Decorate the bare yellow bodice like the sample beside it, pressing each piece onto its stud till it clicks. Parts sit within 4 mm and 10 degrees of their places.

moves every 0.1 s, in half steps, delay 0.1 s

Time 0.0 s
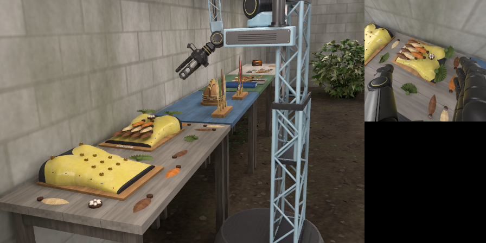C515 R499563760425566493496506600153t500408676i530590678m500590678r470590678e549403785

hold
B500500498
B499500494
B498500487
B496500480
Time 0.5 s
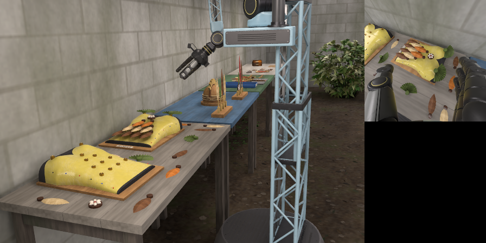C515 R500563761425566494497506600153t500408676i530590678m500590678r470590678e550403785

B495500474
B494500468
R502500502 B493500462
B492500457
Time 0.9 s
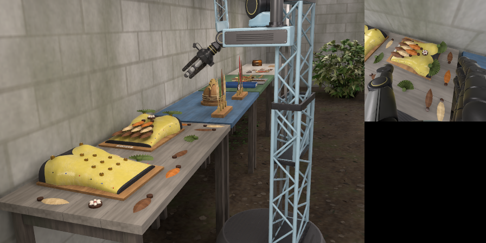C515 R508563769425566500505506600153t500408676i530590678m500590678r470590678e559403789

B491500452
B490500446
B490501441
B489501437
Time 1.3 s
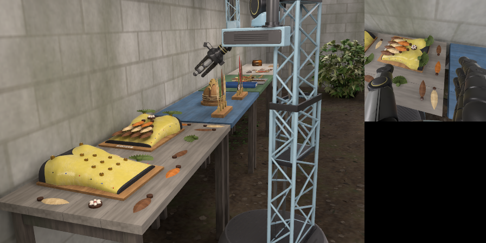C515 R525563781426566511520506598153t500408676i530590678m500590678r470590678e578403793

B488501434
B487501431
B487501427
B486501424
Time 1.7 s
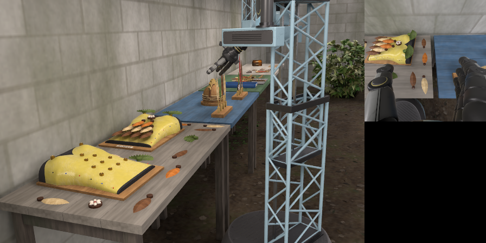C515 R551563794429566526540506592153t500408676i530590678m500590678r470590678e604403795

B486501423
R502498500 B485501421
B485501420
R500500500 B485501420
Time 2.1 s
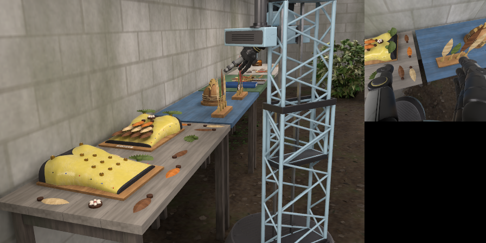C515 R583563802438566542560506580153t500408676i530590678m500590678r470590678e634403790

B486501420
B486501420
B486501421
B486501423
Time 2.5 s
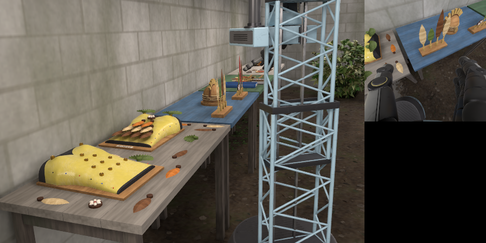C515 R616563802449566556577506563153t500408676i530590678m500590678r470590678e663403778

B486501425
B486501428
B487501431
B488501434
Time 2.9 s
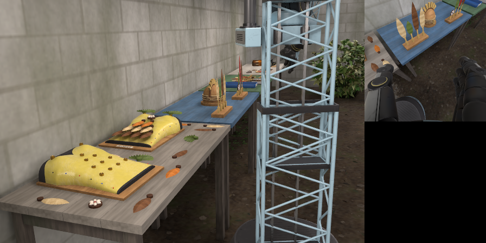C515 R646563795463566566590506544153t500408676i530590678m500590678r470590678e687403761

B489501438
B490501443
B491501448
R498500500 B491501453
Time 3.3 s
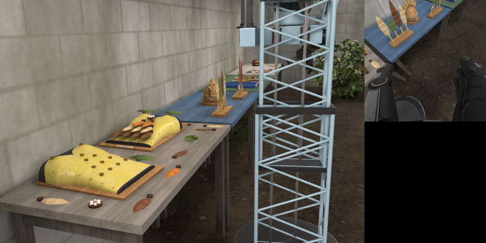C515 R669563784476566571596506527153t500408676i530590678m500590678r470590678e704403742

B492501458
B493501464
B495501470
B496501476
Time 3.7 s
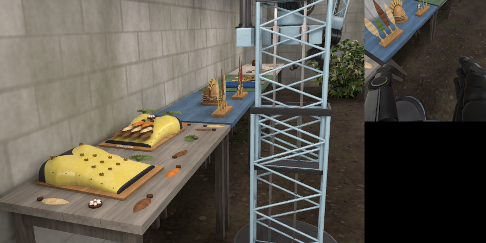C515 R683563774485566574599506515153t500408676i530590678m500590678r470590678e713403728

R498500502 B497501481
B498501488
R498500500 B499501494
B496501499
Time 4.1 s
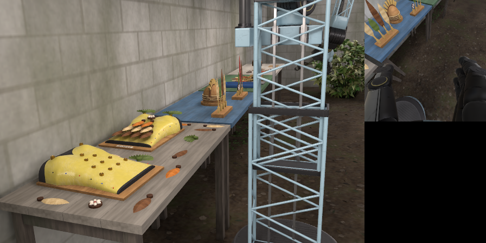C515 R688563770488566574599506510153t500408676i530590678m500590678r470590678e716403722

B488501500
B478501501
B468500504
B459500506
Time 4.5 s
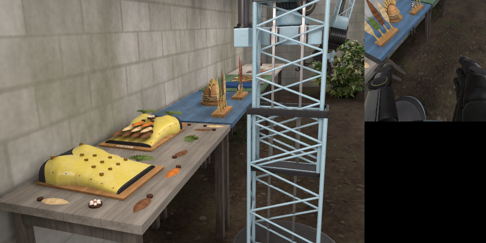C515 R687564764489566574599506509153t500408676i530590678m500590678r470590678e715404716

B451500505
B444500504
B438500504
B435500503
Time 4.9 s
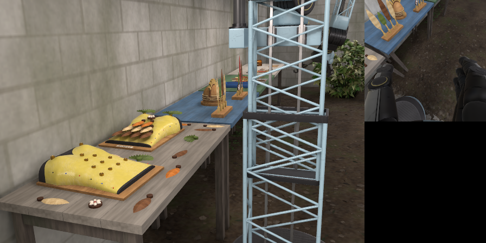C515 R678564744489566574599506510153t500408676i530590678m500590678r470590678e707403697

B432499503
B431499504
B432499502
B435499500
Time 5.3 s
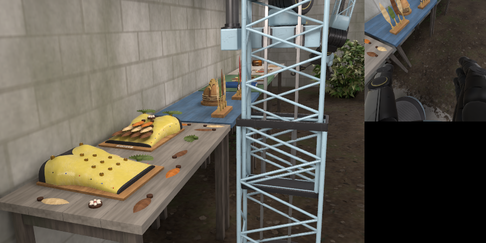C515 R666563716489566574599506510153t500408676i530590678m500590678r470590678e696404671

B438499500
B443499500
B450499499
B458500499
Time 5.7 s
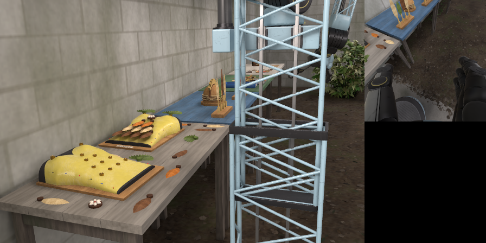C515 R656563692488566575599506510153t500408676i530590678m500590678r470590678e686404646

B467500498
B476500499
B486500500
B495500501
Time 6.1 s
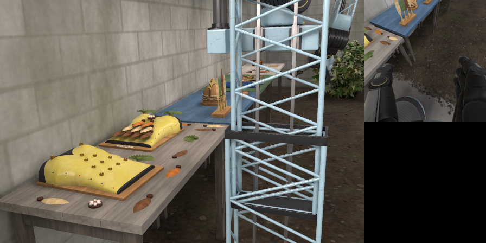C515 R651563680489566575599506510153t500408676i530590678m500590678r470590678e680404632

B500500506
B501500513
B500500523
B500500531
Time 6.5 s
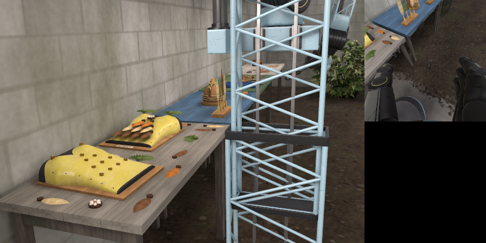C515 R648564682486566574599506513153t500408676i530590678m500590678r470590678e678404633

R498500500 B500500540
R498500502 B500500547
B500500554
B500500559
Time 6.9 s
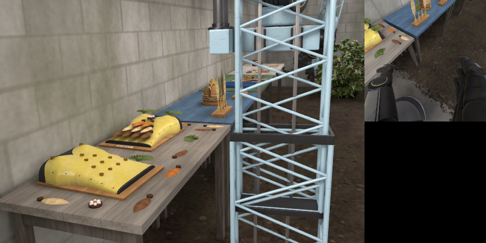C515 R632563689477566572596506526153t500408676i530590678m500590678r470590678e670404643

R498500500 B500499565
R498500500 B500499570
B500499573
B500499575
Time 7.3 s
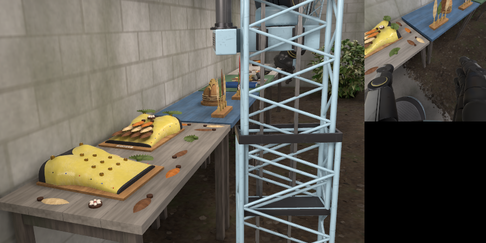C515 R606563695463566566589506544153t500408676i530590678m500590678r470590678e653404657

B500499577
B500499578
B500499578
B500499576
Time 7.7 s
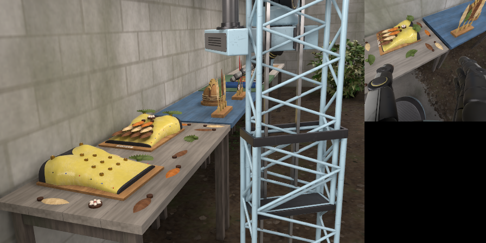C515 R576563696449566555577506564153t500408676i530590678m500590678r470590678e630403670

B500499574
B500499570
B500499566
B501499561
